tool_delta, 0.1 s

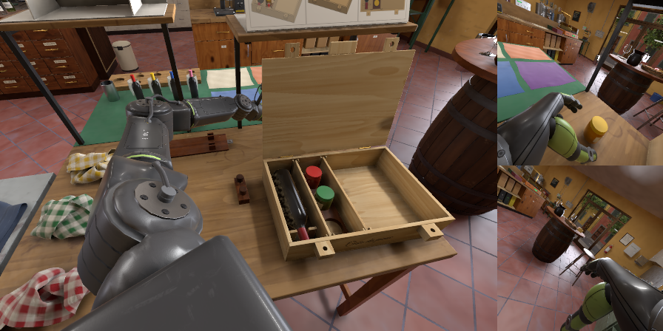R 568 310 -223, 31 91 27, 68 -41 61, 96, tips 15 -12 123, 21 106 124, 4 106 125, -13 107 122, -28 104 102. L 164 450 669, 80 55 -22, -27 0 -96, 80, tips 15 1 125, 23 -94 126, 7 -94 125, -10 -40 66, -21 -39 59. Base. Head 55 45. Camera 538, 0 71 71, 100 0 0

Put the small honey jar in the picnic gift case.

R500500501t500500500i500500500r500500500 L502495507500501501499t500500500i500500500m500500500r500500500l500500500 B500500500
